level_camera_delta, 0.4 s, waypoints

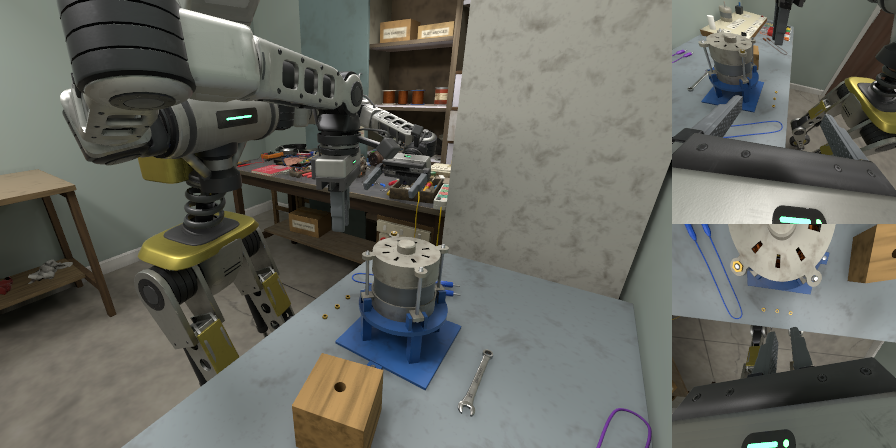R 4 220 533, 0 100 0, -27 0 -96, 19. L 123 228 756, -56 35 -75, -80 0 60, 110. Base. Camera 426, -1 39 92, 100 2 0

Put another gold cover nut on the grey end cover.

R477546498500407500500 L500500500 B500500500
